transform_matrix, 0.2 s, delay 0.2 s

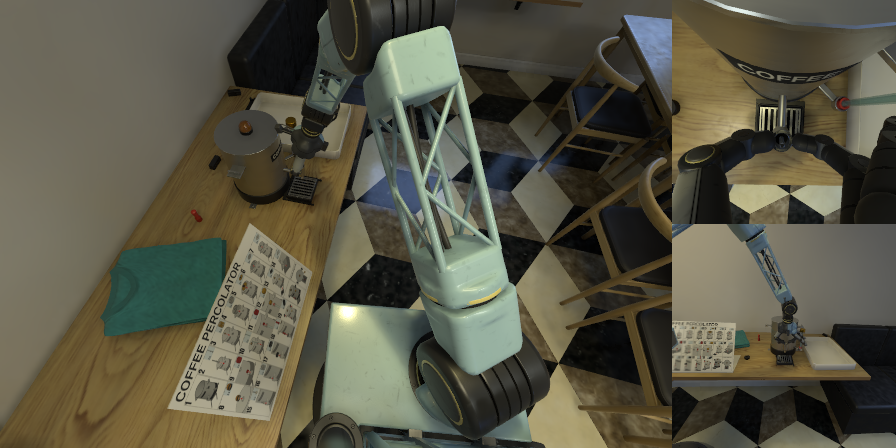R 692 397 148, 8 32 -94, 99 -14 4, 19, tips 0 -22 158, 30 125 157, 0 20 160, -30 124 157. Base. Camera 7 209 926, 50 4 -86, 8 -100 0
matrix: 0.119 0.989 0.085 0.692 0.937 -0.140 0.321 0.397 0.329 0.041 -0.943 0.148; gripper: 0.019; thumb: 0.000 -0.022 0.158; index: 0.030 0.125 0.157; middle: 0.000 0.020 0.160; ring: -0.030 0.124 0.157
base: 0.000 0.000 0.000

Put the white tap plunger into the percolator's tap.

matrix: 0.119 0.989 0.085 0.689 0.937 -0.140 0.321 0.390 0.329 0.042 -0.943 0.168; gripper: 0.024; thumb: 0.000 -0.025 0.159; middle: 0.000 0.022 0.161
